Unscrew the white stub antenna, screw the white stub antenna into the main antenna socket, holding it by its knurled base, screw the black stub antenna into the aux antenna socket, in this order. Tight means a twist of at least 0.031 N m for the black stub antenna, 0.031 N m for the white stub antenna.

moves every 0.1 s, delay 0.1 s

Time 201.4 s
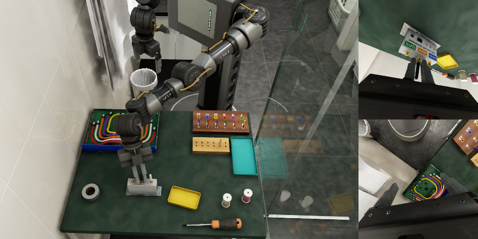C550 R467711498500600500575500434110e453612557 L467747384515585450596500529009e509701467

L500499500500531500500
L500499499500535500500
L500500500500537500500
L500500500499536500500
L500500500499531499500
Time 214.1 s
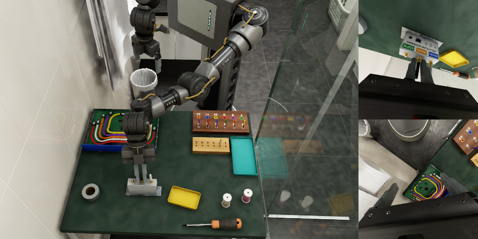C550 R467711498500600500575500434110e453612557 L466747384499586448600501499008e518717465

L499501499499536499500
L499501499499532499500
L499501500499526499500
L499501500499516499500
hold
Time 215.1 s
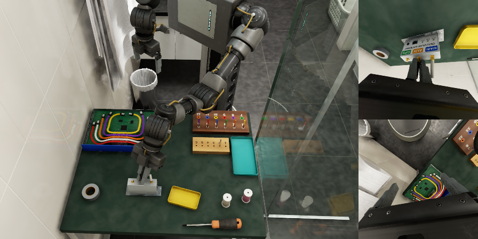C550 R467711498500600500575500434110e453612557 L466747384472585456585500447017e523727466

L501500499500479500500
L501498499500471500500
L502498499500466500500
L502498500500464500500
L502499501500464499500
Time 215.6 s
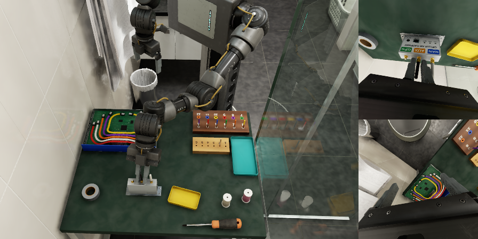C550 R467711498500600500575500434110e453612557 L466747384497585448600501495015e517716465

L501499501500468499500
L499500501500474500500e476447507
L499501502500485500500
hold
hold
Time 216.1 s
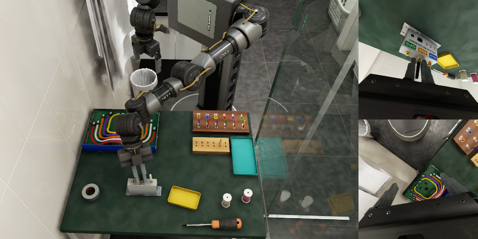C550 R467711498500600500575500434110e453612557 L467747384517585450595500532015e508696467

hold
L500500500500500500500
hold
hold
L500500500500501500485
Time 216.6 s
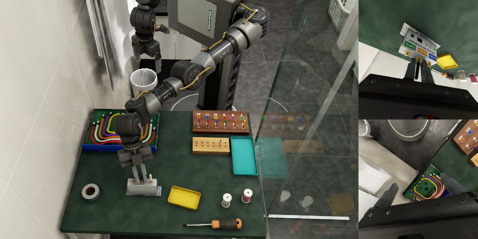C550 R467711498500600500575500434110e453612557 L467747384517585450595500532015e508696467

L500500500500503500500e505513498
L500500500500512500500
L500499500500522501500e523548491
L500499500500530501500
L500499499500535500500
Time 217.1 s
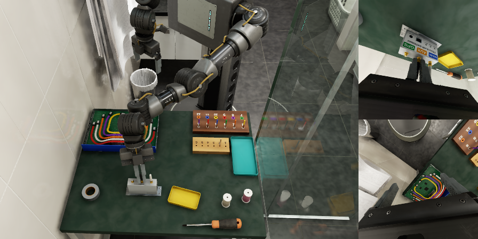C550 R467712498500600500575500434110e453612557 L466747384506586449599500512008e516713465

L500499500499537500500
L500500500499536500500
L499500500499532499500
L499500501499526499500
L499500501498516499500
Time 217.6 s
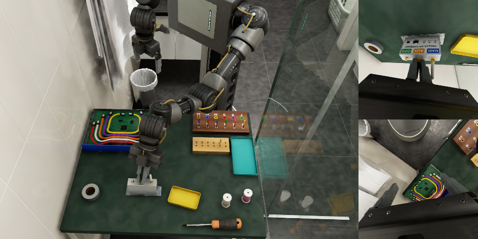C550 R467711498500600500575500434110e453612557 L466747384474585455588501452008e524727466

L500500501499506499500
hold
hold
L500500500500499500510
L500500500500496500507
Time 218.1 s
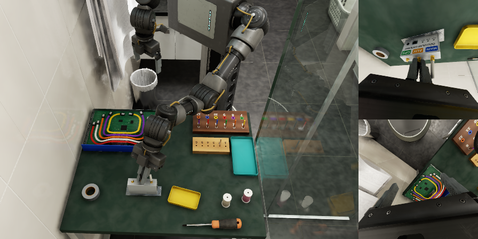C550 R467711498500600500575500434110e453612557 L466747384471585456583500445008e524728466

L501500500500487500500
L501499499500478500500
L501498499500471500500
L502498499500467500500
L503498500501464499500
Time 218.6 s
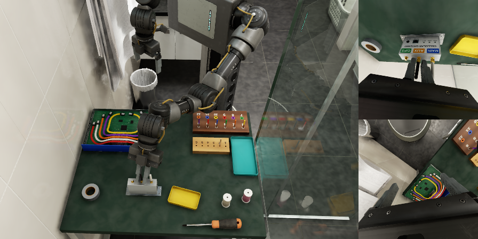C550 R467711498500600500575500434110e453612557 L466747384487585449597501476015e521721464

L502498501501464499500
L501499501500468500500
L499501502499474500500e474451509
L499501502500485500500
L500501501500494500500
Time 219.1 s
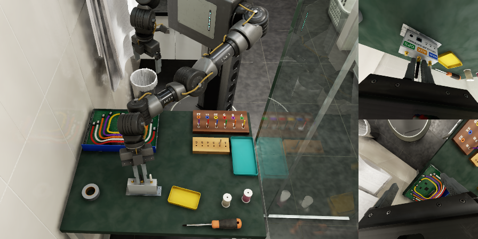C550 R467711498500600500575500434110e453612557 L466747384516585450595500530015e508698467

hold
hold
hold
L500500501500501500485
L500499500500504500500
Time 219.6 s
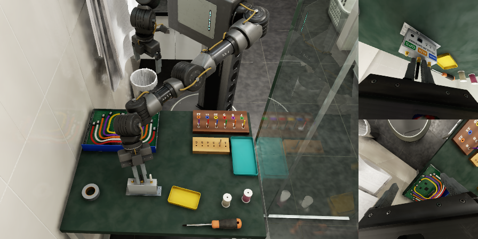C550 R467711498500600500575500434110e453612557 L467747384517585450595500533015e508698467

L500500500501513500500
L500500499500522500500
L500500499500530500500
L500499499500534500500
L500500499499537500500
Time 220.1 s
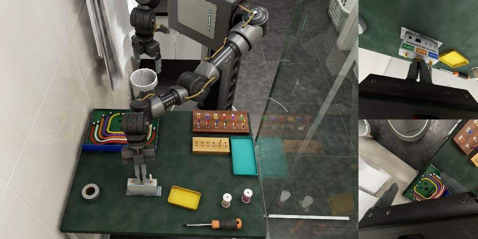C550 R467711498500600500575500434110e453612557 L466747384495586449600501492008e518717465

L500500499499536500500
L499500499499531499500
L499501500499525499500
L499501500498516499500
hold
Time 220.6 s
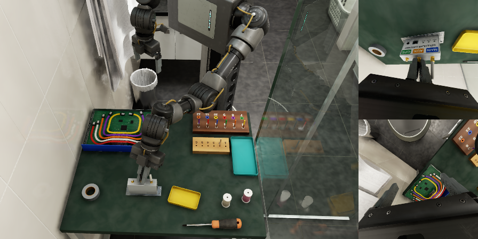C550 R467711498500600500575500434110e453612557 L466747384471585457584501445008e523727466

hold
L499501500500500500500
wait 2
L499501500500499500510
L500500500500496500507
L500500499500487500500
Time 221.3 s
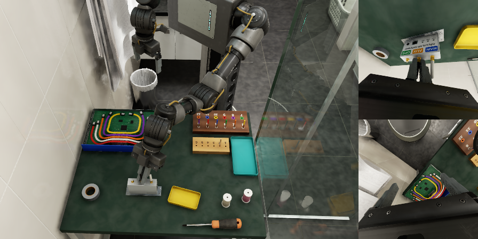C550 R467711498500600500575500434110e453612557 L466747384471585456584500446008e523727466

L501500499501478500500
L501498499501471500500
L502498499500466500500
L502498500500464499500
L503499501500464499500
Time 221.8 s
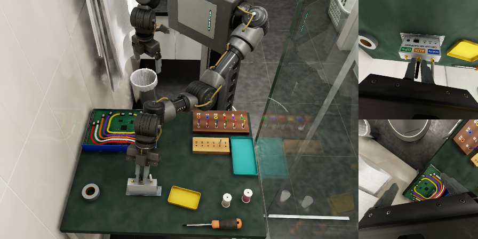C550 R467711498500600500575500434110e453612557 L466747384494585448599501489015e517715465

L501499501500468500500
L499501502500474500500e477450507
L499501502500485500500
L501501501500494500500
hold
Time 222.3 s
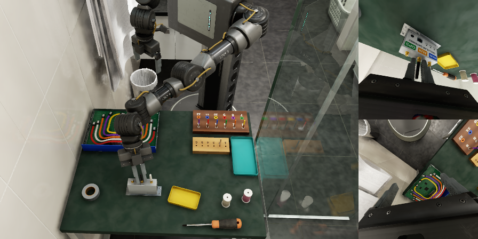C550 R467711498500600500575500434110e453612557 L467747384517585451595500532015e508697467

hold
hold
L500500500500501500485
L500500500500504500500e504512497
L500500500500513500500e511530496
